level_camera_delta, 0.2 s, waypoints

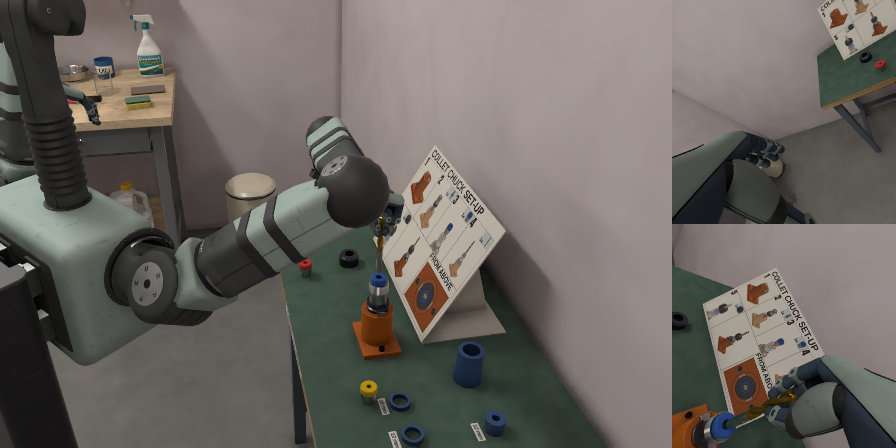R 89 617 1012, 2 100 4, 77 -4 63, 1, tips 12 32 104, 20 49 106, 5 42 105, -8 36 47. L -567 523 1285, 0 100 0, -63 0 -77, 81, tips 13 10 103, 18 -89 104, 3 -89 105, -11 -90 102. Base. Camera 895, 0 51 86, 100 -1 0

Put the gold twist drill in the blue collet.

R501506499501500500499t503510497i498489496m500500500r500500500 L500500499500500500500 B500500500
